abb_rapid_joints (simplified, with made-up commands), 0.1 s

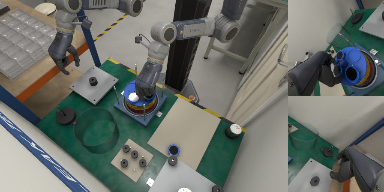R joints -7 22 15 89 3 -75 -6, 560 -205 173, 0 9 -100, 100 -1 0, 22, tips 15 21 124, 15 72 126, 6 43 74, -10 41 66, -22 39 59. L joints 4 6 -34 97 -21 -71 20, 462 93 114, 3 21 -98, -99 12 0, 25, tips 15 -19 124, 15 -74 126, 6 -45 64, -10 -43 57, -22 -42 52. Torso joints 719. Base. Camera 783 305 691, -44 -32 -84, -56 83 -2
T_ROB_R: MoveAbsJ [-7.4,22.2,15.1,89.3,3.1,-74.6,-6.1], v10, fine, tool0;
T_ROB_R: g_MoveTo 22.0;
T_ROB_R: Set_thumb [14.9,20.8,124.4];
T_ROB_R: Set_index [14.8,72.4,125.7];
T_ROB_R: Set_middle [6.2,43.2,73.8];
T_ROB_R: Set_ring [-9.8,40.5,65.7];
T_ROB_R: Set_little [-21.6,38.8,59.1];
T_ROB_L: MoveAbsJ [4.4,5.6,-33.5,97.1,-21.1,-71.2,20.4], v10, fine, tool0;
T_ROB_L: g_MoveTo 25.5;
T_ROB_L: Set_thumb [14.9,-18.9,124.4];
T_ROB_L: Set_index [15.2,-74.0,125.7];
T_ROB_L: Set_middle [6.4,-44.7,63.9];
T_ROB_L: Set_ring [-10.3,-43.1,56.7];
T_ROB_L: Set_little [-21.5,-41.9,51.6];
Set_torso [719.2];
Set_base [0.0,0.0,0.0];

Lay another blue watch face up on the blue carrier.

T_ROB_R: g_MoveTo 22.1;
T_ROB_R: Set_thumb [15.0,20.3,124.3];
T_ROB_R: Set_index [14.7,72.0,125.7];
T_ROB_R: Set_middle [6.3,43.2,74.0];
T_ROB_R: Set_ring [-9.8,40.4,65.7];
T_ROB_R: Set_little [-21.1,38.8,58.8];
T_ROB_L: g_MoveTo 23.2;
T_ROB_L: Set_thumb [14.8,-19.3,124.4];
T_ROB_L: Set_index [15.1,-73.6,125.7];
T_ROB_L: Set_middle [6.4,-44.7,63.0];
T_ROB_L: Set_ring [-10.1,-42.6,55.7];
T_ROB_L: Set_little [-21.5,-41.4,51.1];
